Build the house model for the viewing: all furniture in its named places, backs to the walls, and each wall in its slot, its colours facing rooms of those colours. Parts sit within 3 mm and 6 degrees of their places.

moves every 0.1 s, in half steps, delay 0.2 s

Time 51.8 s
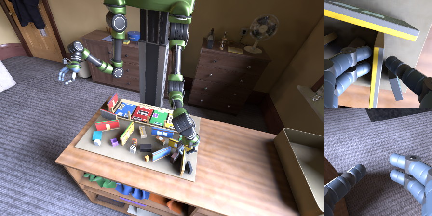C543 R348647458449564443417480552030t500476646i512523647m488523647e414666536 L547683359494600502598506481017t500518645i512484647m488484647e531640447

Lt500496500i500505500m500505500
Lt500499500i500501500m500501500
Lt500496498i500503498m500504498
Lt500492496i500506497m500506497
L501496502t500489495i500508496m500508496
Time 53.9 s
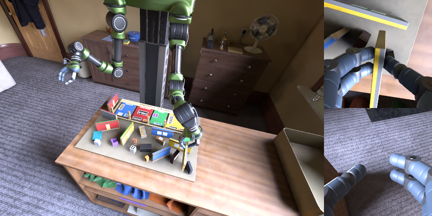C543 R348647458449564443417480552030t500476646i512523647m488523647e414666536 L545666360494600501598506480007t500513645i512489646m488489647e531637444

L354474561498538501500
L351488563498538501500
L350494565497540503500
R503498503 L350496565497540503500
L350498565497540503500
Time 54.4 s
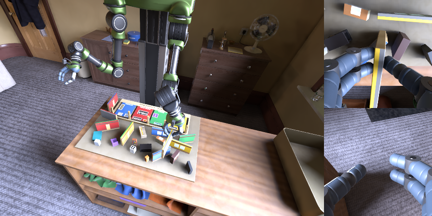C543 R347647458449564443417480552030t500476646i512523647m488523647e414666536 L521656369494600501591506460007t500513645i512489646m488489647e520642450

L350496562497540503500
L350494562498540504500
L348494560500540503500
L348494560501540502500
L350498559501538502500
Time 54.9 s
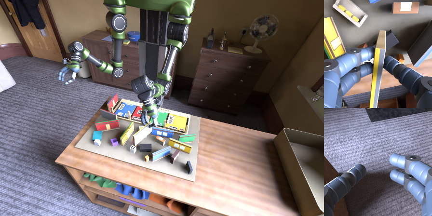C543 R348647458449564443417480552030t500476646i512523647m488523647e414666536 L490655382494600501577505436007t500513645i512489646m488489647e508646459

L353508559501538502500
L367536555501534502500
L386568546501530502500
L426600530
L462618517
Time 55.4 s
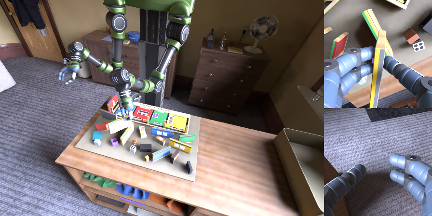C543 R347647458449564443417480552030t500476646i512523647m488523647e414666536 L460656393494600503557506418007t500513645i512489646m488489647e496646465

L490610506500504503500
L503590503
L504554502
hold
Lm500509496
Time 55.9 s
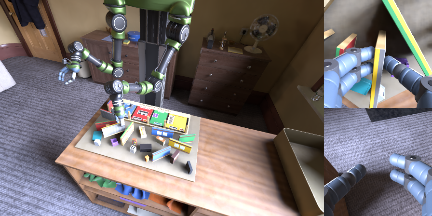C543 R348647458449564443417480552030t500476646i512523647m488523647e414666536 L450677397494600505549507413007t500513645i512489646m488489647e496650472

hold
hold
hold
hold
L503498500
L504498499
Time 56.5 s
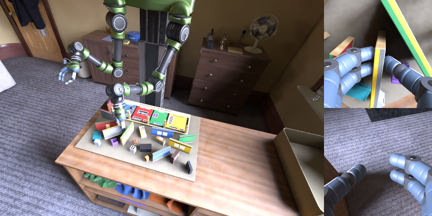C543 R348647458449564443417480552030t500476646i512523647m488523647e414666536 L450680397493600504549507413007t500513645i512489646m488489646e497651473

hold
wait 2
L501504502499500498500
L500510503
L500516503
L501518504t500493497i500506498m500507497
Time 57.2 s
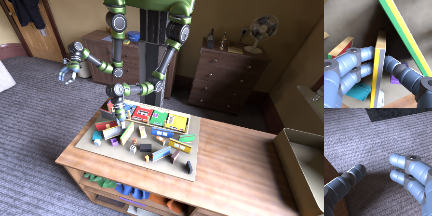C543 R348647458449564443417480552030t500476646i512523647m488523647e414666536 L451680397493600504549507413007t500513645i512489646m488489646e498651473

L503512503502500499500t500498499i500502499m500502499
L503506503t500501500i500499500m500499500
Lt500502500i500498500m500498500
Lt500503500i500497500m500497500
Lt500504500i500496500m500496500
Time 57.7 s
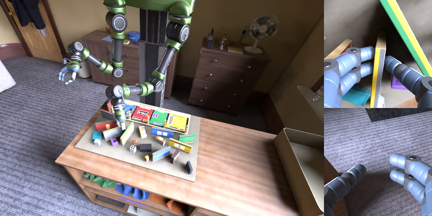C543 R348647458449564443417480552030t500476646i512523647m488523647e414666536 L450683397495600505549507413009t500515645i512488646m488488647e498652473

Lt500503500i500496500m500496500
Li500496500m500496500
hold
Li500498500
hold
Lt500501501
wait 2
L500472500498502501500t500499500m500501500
L493446495498506501500t500497499i500502500m500502500
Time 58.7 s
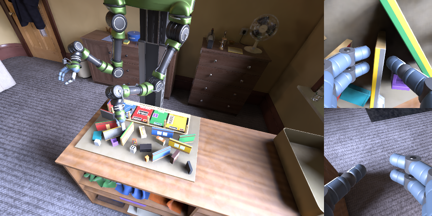C543 R347647458449564443417480552030t500476646i512523647m488523647e414666536 L450683397495600505549507413021t500520646i512482646m488482647e498652473

L463424476499522498500t500499499i500499500m500500499
L432422456499540498500t500504500i500496500m500495500
L402438437499560498500t500508500i500493500m500492500
L387462426499572498500i500494500
L381486421497576497500t500504500
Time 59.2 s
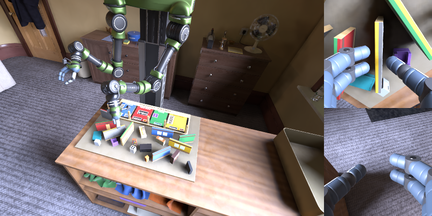C543 R348647458449564443417480552030t500476646i512523647m488523647e414666536 L444673393496600505537506407023t500520645i512480646m488481646e493647469

L382504422496572498500
L404522438497558500500
L431534457497542503500
L463530476497524503500
L484518490497512503500
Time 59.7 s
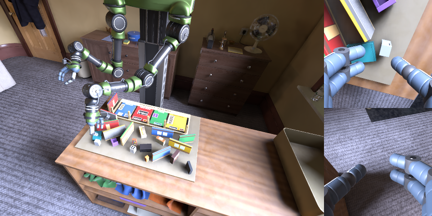C543 R347647458449564443417480552030t500476646i512523647m488523647e414666536 L421672378501600505491505401033t500526645i512475646m488475646e480630457

hold
L501500502
hold
hold
L504522502
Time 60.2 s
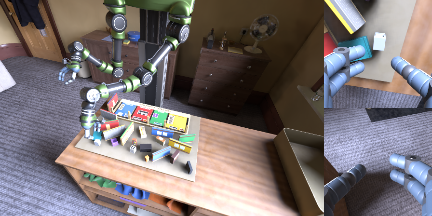C543 R348647458449564443417480552030t500476646i512523647m488523647e414666536 L418675376500600504483504401033t500526645i512475646m488475646e478626455

L504546502
L504576502
L504588502
L504584502
L504568502
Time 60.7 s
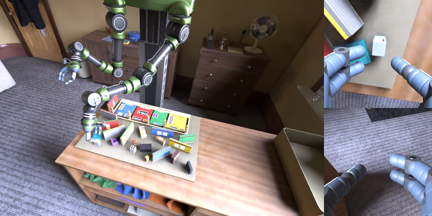C543 R348647458449564443417480552030t500476646i512523647m488523647e414666536 L418683376500600504483504401033t500526645i512475646m488475646e479627455

L503542503
L503520503500500500500
hold
Lt500496500i500504500m500504500
Li500505500m500505500
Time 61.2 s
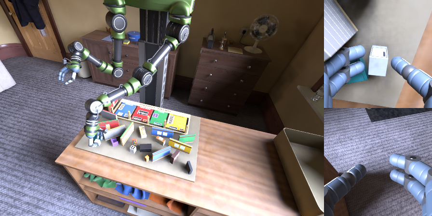C543 R347647458449564443417480552030t500476646i512523647m488523647e414666536 L418694376501600504483504401033t500526645i512475646m488475646e478626455

L503498500t500496500
Lt500496500i500505500m500505500
Lt500496500i500505500m500505500
Lt500496500i500505500m500505500
Lt500498500i500505500m500505500
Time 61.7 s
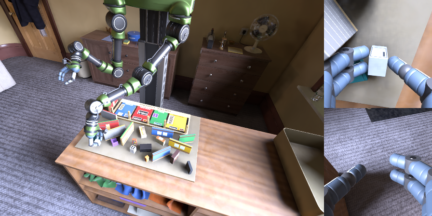C543 R347647458449564443417480552030t500476646i512523647m488523647e414666536 L418694376501600504483504401023t500520645i512481646m488481646e478625455

Li500501499m500501499
Lt500494498i500504498m500504498
Lt500490496i500506497m500506497
L503496503t500489496i500507498m500507498
L503488503i500508498m500508498
L503476503
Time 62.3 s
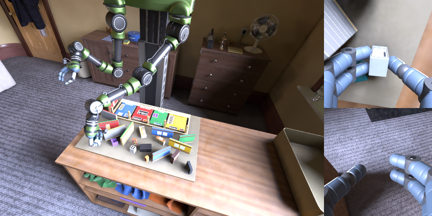C543 R347647458449564443417480552030t500476646i512523647m488523647e414666536 L418694376501600504483504401018t500519645i512484646m488483646e478625455

L501464502i500508497m500508497
L501458502
L501468502
hold
L504492502
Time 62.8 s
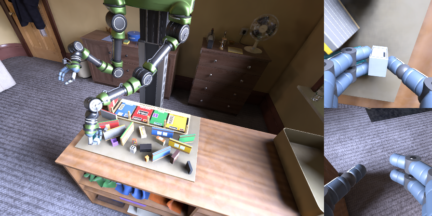C543 R347647458449564443417480552030t500476646i512523647m488523647e414666536 L418690376500600504483504401017t500518645i512484646m488484646e479626455

hold
hold
hold
R501496502 L503496503
R501488502e500490500 L503488503e499486498
R501476502e500478500 L503476503e499474498
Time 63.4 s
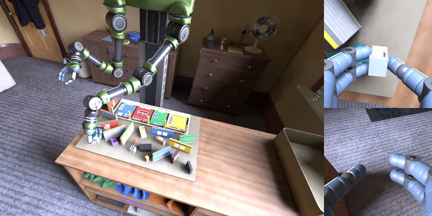C543 R347647458449564443417480552030t500476646i512523647m488523647e414666536 L418688376501600504483504401017t500518645i512484646m488483646e479626455

R503462503e500462500 L501462502e497458497
R504448502e499452498 L503448503e499448496
R504436502e495446497 L503436503e499442496
R503430500e492442494 L504430502e500440497
R501432502e493442495 L503432500e500438497
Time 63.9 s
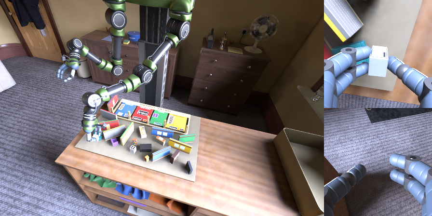C543 R347641458449564443417480552030t500476646i512523647m488523647e414661536 L418681376501600504483504401017t500518645i512484646m488483646e479622455

R501436502e496442495 L503436500e499438496
R501440502e499442498 L501440502e499438496
R504440502e499442498 L503440503e499438498
R504440502e500442500 L503440503e499438498
R504440502e500442500 L503440503e500438497
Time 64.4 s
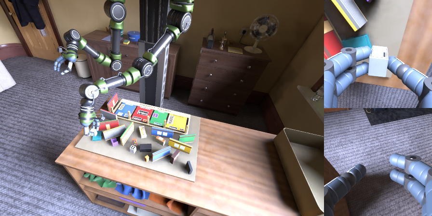C543 R347628458449564443417480552030t500476646i512523647m488523647e413649535 L418668376501600504483504401017t500518645i512484646m488483646e479610455

R501444502e501442502 L504444502e499438496
R501444502e500442500 L504444502e499438496
R501440502e499442498 L504440502e499438496
R504440502e499442498 L501440502e499438496
R504438502e499444498 L501438502e497438497
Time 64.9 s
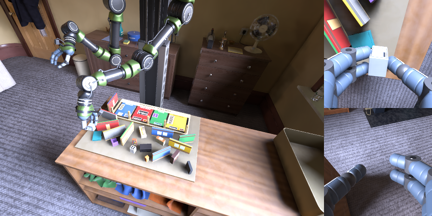C543 R347617458449564443417480552030t500476646i512523647m488523647e413638535 L418657376501600504483504401017t500518645i512484646m488483646e479599455

R504442502e499444498 L503442503e497440497
R501444502e500444500 L504442502e499440496
R501442502e500444500 L504442502e500440497
R501444502e501444502 L504444502e499438496
R504450502e507444505 L503452503e499438496
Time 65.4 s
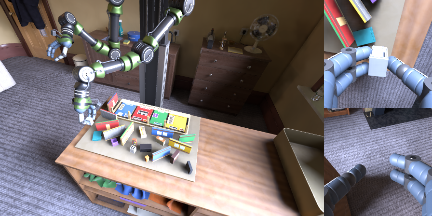C543 R347605458449564443417480552030t500476646i512523647m488523647e413626535 L418645376501600504483504401017t500518645i512484646m488483646e479587455

R504464502e510454505 L503464503e497446497
R504478502 L503478503
hold
hold
hold
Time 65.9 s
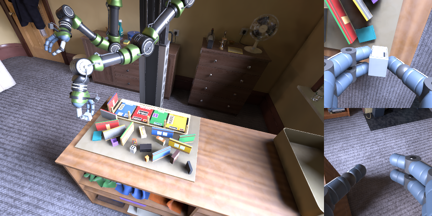C543 R347598458449564443417480552030t500476646i512523647m488523647e414616536 L418638376501600504483504401017t500518645i512484646m488483646e479577455

L511504519500488500500
L524514540500474500500
L540532571500454500500
L552542593500440500500
L560552612500426500500
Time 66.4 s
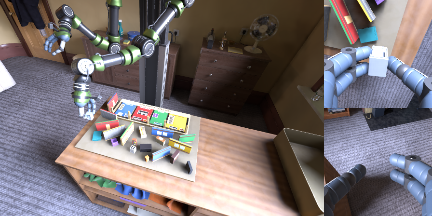C543 R347597458449564443417480552030t500476646i512523647m488523647e414616536 L420639379500600504491504400017t500518645i512484646m488484646e480579457

L565556621501416502500
L568560627501410502500
L571560627501404502500
L569562628500402503500
L571562627497404505500
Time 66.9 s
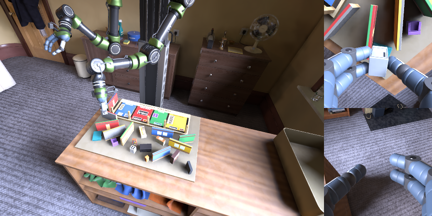C543 R347597458449564443417480552030t500476646i512523647m488523647e414616536 L431650401496600504543505410017t500518645i512484646m488483646e488597473

L572564628495410510500
L572570625495418515500
L566584615496426514500
L556600597501438510500
L537610566504456502500
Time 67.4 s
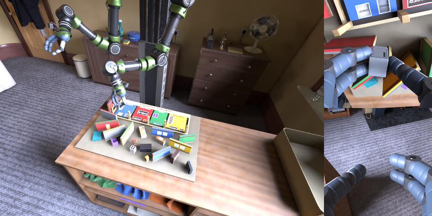C543 R347597458449564443417480552030t500476646i512523647m488523647e414616536 L445664426489599497588508453017t500518645i512484646m488484646e501609489

L520614535509474495500
L505594512511488488500
L498568501512496487500
L499536498509500489500
L501516502
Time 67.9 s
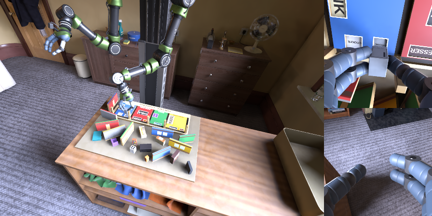C543 R347597458449564443417480552030t500476646i512523647m488523647e414616536 L450685437491600497597508476017t500518645i512484646m488484646e507612495

hold
hold
hold
hold
hold
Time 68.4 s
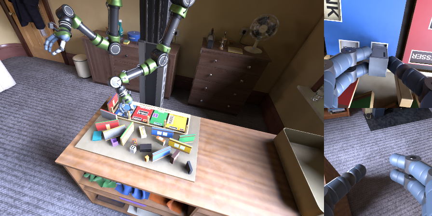C543 R347597458449564443417480552030t500476646i512523647m488523647e414616536 L450688437495600501597505476017t500518645i512484646m488484646e503610492

hold
L500500500
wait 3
L501504502499498498500
L501510502500498497500
L501512502
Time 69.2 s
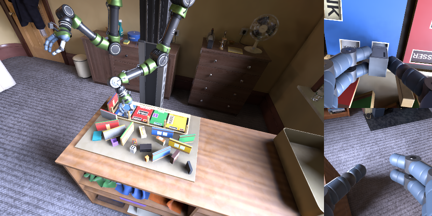C543 R347597458449564443417480552030t500476646i512523647m488523647e414616536 L450688437495600501597505476017t500518645i512484646m488484646e502610491

L501512502
L501512502
L501510502
hold
hold
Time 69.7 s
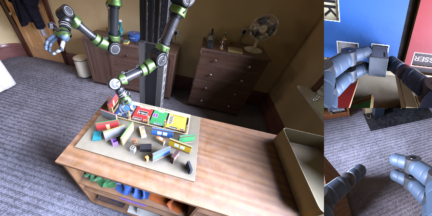C543 R347597458449564443417480552030t500476646i512523647m488523647e414616536 L450691437496600501597504477017t500518645i512484646m488484646e501609490

hold
Lt500493498i500506498m500506498
Lt500498499i500502499m500502499
Lt500501500i500499500m500499500
Lt500502500i500498500m500498500
Lt500503500i500497500m500497500
Lt500503500i500496500m500496500
Li500497500m500497500
Lt500502500i500497500m500497500
L501496502498500501500
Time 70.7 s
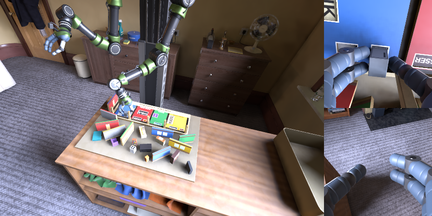C543 R347597458449564443417480552030t500476646i512523647m488523647e414616536 L450692437496600501597504477024t500522645i512481646m488480646e501609490

L501482502492500507500
L504462502488500513500t500505500i500495500m500495500
L505426503485500519500t500510500i500490500m500490500
L506396500486502520500
L497376484486514515500
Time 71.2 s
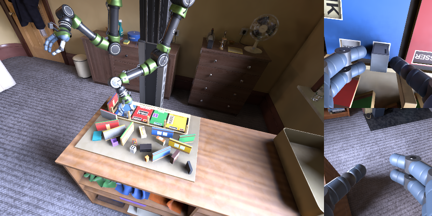C543 R347597458449564443417480552030t500476646i512523647m488523647e414616536 L450688437492600497597507477033t500526645i512476646m488476646e503610492

L487372461491528505500
L471388427496548493500
L459410398501564483500
L453434382506578476500
L452450378509588477500
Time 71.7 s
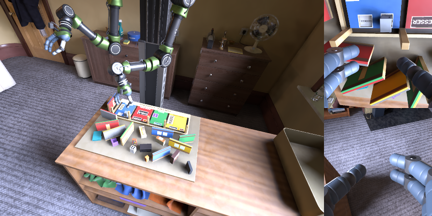C543 R348597458449564443417480552030t500476646i512523647m488523647e414616536 L447665430485599493591511460048t500533645i512468646m488468646e508612495

L453458379507594481500
L454462381504596489500
L456462379500592494500
L456464382499584498500
L462468395497570500500
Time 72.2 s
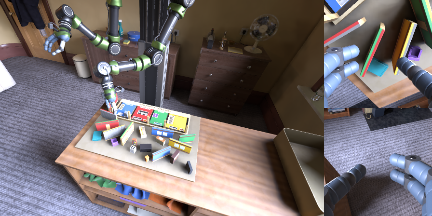C543 R347597458449564443417480552030t500476646i512523647m488523647e414616536 L437656405498600503552504415048t500533645i512468646m488468646e493602479

L468474414498556501500
L481484448497536503500
L490490474498520501500
hold
L501498502498502501500
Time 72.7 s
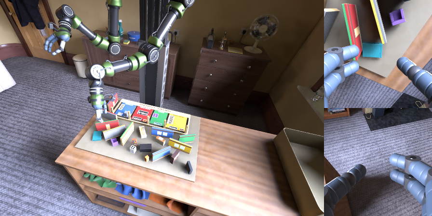C543 R347597458449564443417480552030t500476646i512523647m488523647e414616536 L430651387500600503512503401048t500533645i512468646m488468646e487592466

L503498503
hold
hold
B500503500
B500512500
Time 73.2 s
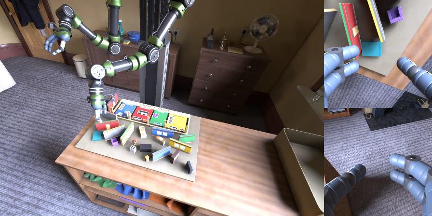C543 R347597458449564443417480552030t500476646i512523647m488523647e414616536 L430650386499600503511503401048t500533645i512468646m488468646e487592466

B499525500
B499539500
B499550500
B499559500
B498564500
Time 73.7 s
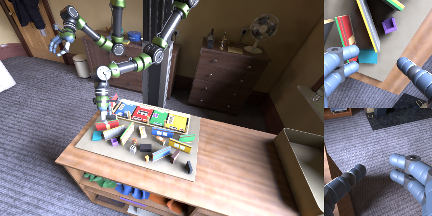C543 R357598455449564443417481552030t500476646i512523647m488523647e423616534 L440650384500600502511502401048t500533645i512468646m488468646e496593464

B498566500
B498565500
B498561500
B498554499
B499544500
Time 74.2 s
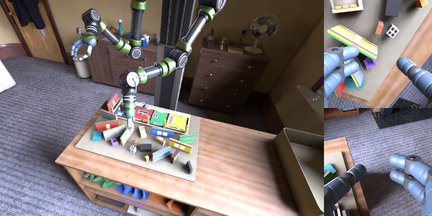C543 R391597447449564443417480552030t500476646i512523647m488523647e454616525 L473650375499600503511503401048t500533645i512468646m488468646e527592456

B499532500
B500519500
hold
hold
hold
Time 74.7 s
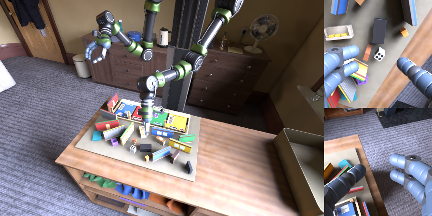C543 R410597442449564443417480552030t500476646i512523647m488523647e474616520 L492650371499600503511503401048t500533645i512468646m488468646e548592451

hold
hold
hold
hold
hold
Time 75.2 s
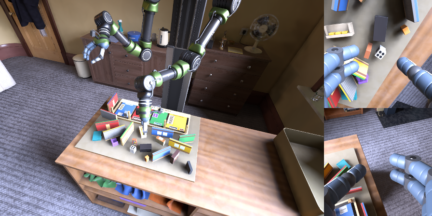C543 R407597443449564443417480552030t500476646i512523647m488523647e474616520 L489650371500600502510503401048t500533645i512468646m488468646e547592451

hold
hold
hold
hold
hold
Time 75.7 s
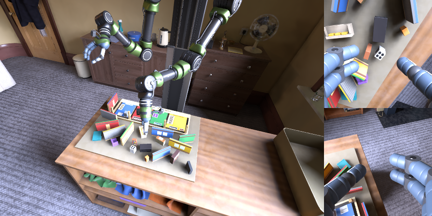C543 R408597443449564443417480552030t500476646i512523647m488523647e474616520 L490650371500600503510503401048t500533645i512468646m488468646e548592451

R504500502 L504500502
R503510503e499512498 L501510502e497510497
R501528502e499528498 L501526502e497526497
R501546502e500546500 L501546502e497542497
R503560500e504554502 L503562500e499552498
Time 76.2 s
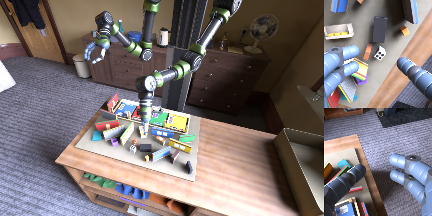C543 R408598443449564443417480552030t500476646i512523647m488523647e474616520 L490651371499600503510503401048t500533645i512468646m488468646e548592451

R503566500e507558505 L503568500e499554498
R504562502e504558502 L504562502e499554498
R504558502e500556500 L503556503e499554498
R503554503e499556498 L503552503e499554498
R503552503e497556497 L503552503e499554498
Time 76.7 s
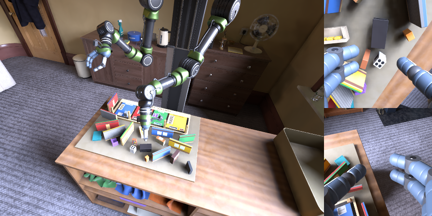C543 R408610443449564443417480552030t500476646i512523647m488523647e475626521 L490664371499600503510503401048t500533645i512468646m488468646e547602451

R501550502e497556497 L501552502e499554498
R501544502e492554494 L503546500e499554498
R503530500e489544491 L503530500e499544498
R504514502
hold
